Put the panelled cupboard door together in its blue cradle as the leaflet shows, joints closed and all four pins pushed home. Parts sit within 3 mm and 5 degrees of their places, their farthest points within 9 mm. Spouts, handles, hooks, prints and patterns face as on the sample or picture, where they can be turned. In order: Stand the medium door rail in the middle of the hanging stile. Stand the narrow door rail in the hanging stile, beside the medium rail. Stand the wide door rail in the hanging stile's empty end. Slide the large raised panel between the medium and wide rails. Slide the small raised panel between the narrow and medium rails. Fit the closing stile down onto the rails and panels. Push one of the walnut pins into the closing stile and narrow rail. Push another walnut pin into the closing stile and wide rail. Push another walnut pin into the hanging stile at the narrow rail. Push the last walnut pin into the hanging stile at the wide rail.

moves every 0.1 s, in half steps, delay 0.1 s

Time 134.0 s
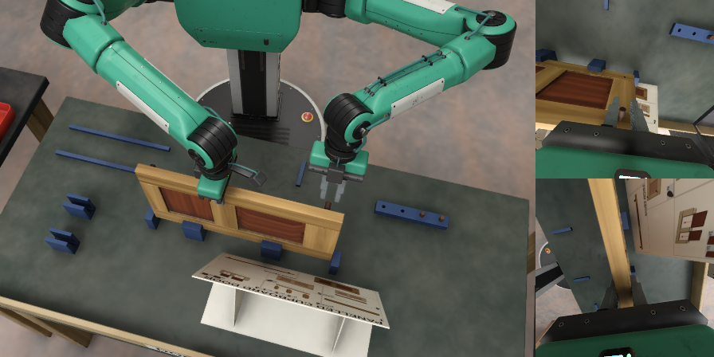C561 R472748373499600500475499403021e405678435 L532748374494596473597499475020e611700443

hold
L498498502500500500480
hold
hold
hold
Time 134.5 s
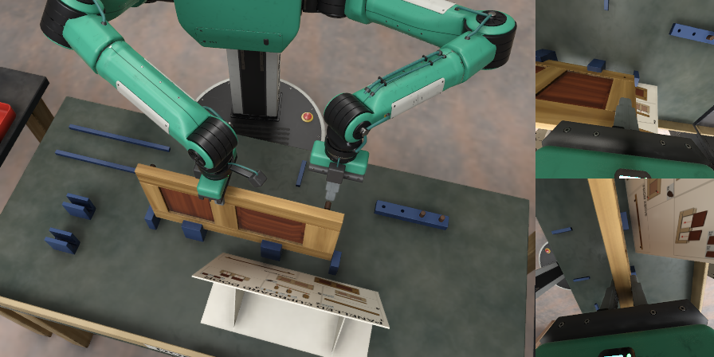C561 R472748373499600500475499403021e405678435 L532748374494596473597499475000e611700443

L498498500
L498498498
L495498495
L494498489
L494500485
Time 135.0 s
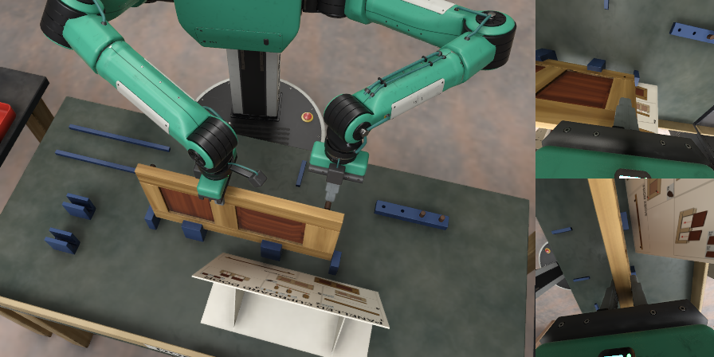C561 R472748373499600500475499403021e405678435 L532748373494596473597499476000e611700443

L492500477498500500500
L489498467496500501500
L485496458492500501500
L484494450488500504500e479496481
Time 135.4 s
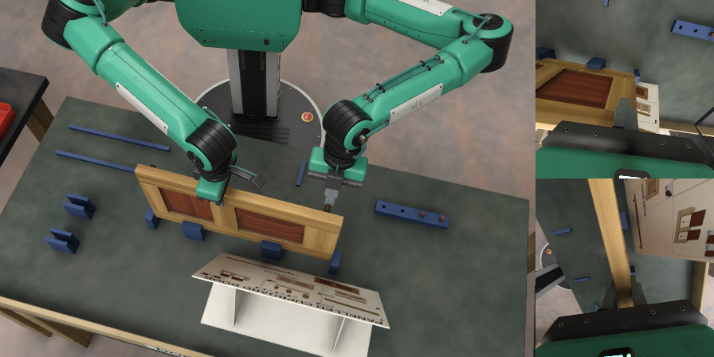C561 R472748372500600501474501404021e405679435 L532749371494597475597499475000e608701441

L484494450486500504500
L484494448
R496500499500500500500 L496500499500500500510 B500500500
L496500501498500500505
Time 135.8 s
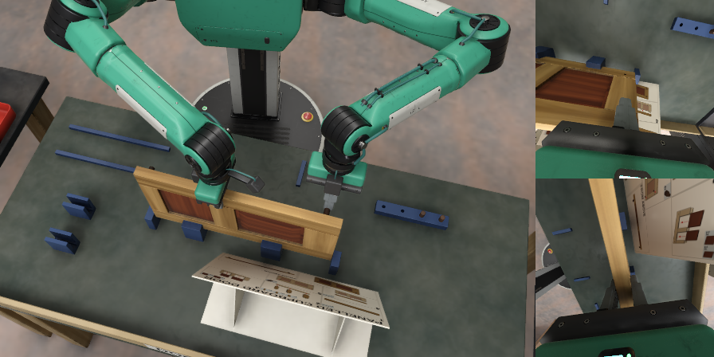C561 R472748371500600502474502403022e405680434 L531749369495597476597499475000e606700439

L495502497
R497500507
hold
hold
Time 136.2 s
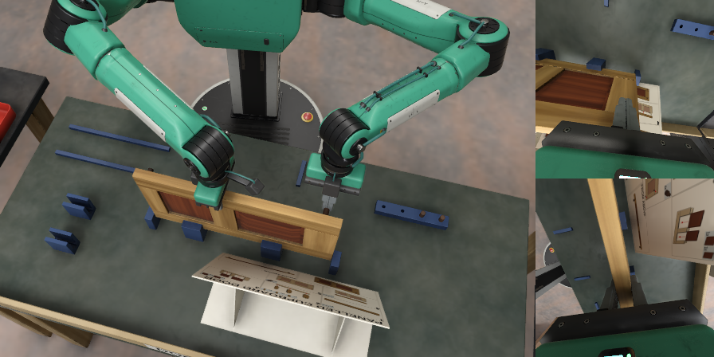C561 R472748371500600503474503403021e405680434 L531750369495597478597499474000e607700439

hold
L500494500492500501500
L501494506488498502500
R499502504 L504494514481498505500
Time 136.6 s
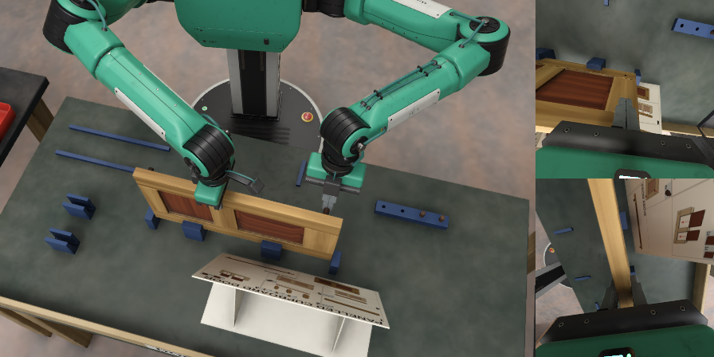C561 R472748371500600503474503403021e405680434 L531750369494597476597499474000e607701440

R499502506496500501500 L505494519473500506500
R499504508496500501500 L505496521467500507500
R500506510496500501500 L503494518465500509500e538514539
R500506510 L500496510463500510500
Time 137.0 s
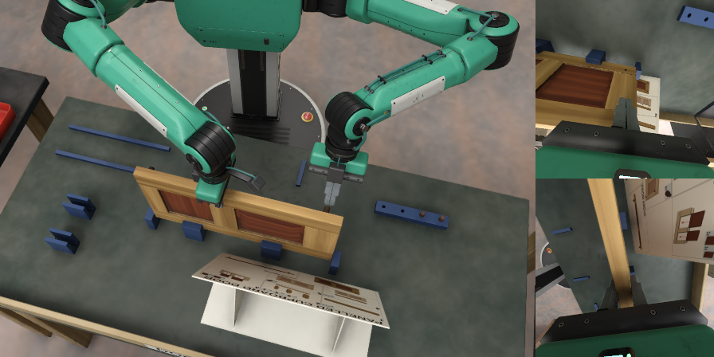C561 R472748372500600501475501403021e405679435 L532749372491592462597499475000e615703446

R499508508498500500500 L499496504463500510500
R499508506 L498498502463500510500
R499508506498500498500 L498496502463500510500
L498498500465500509500
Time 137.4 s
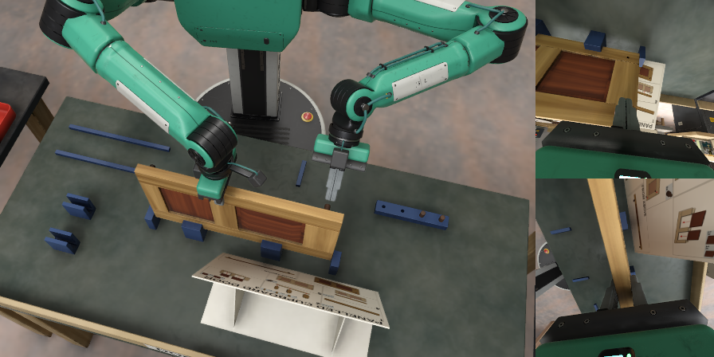C561 R472748373499600499475499403021e404678435 L532749373485575436597499476000e622708454

L498498500465500509500
L498498500467500507500
L498498500469500507500
L496498501477502506500
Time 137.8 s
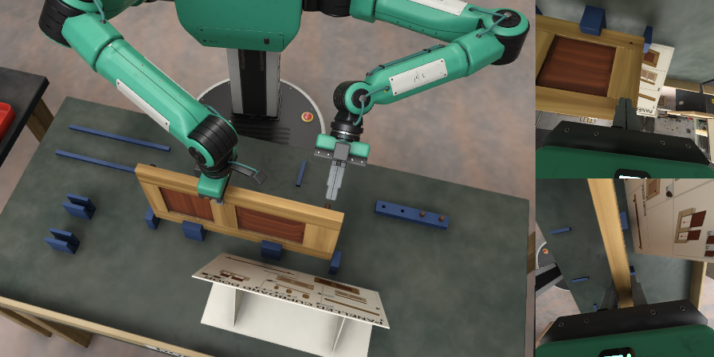C561 R472748373499600498475498403021e404678436 L532749373480556419597500476000e626714458

L496498501486502504500e503506506
hold
L498496500498500500500
hold
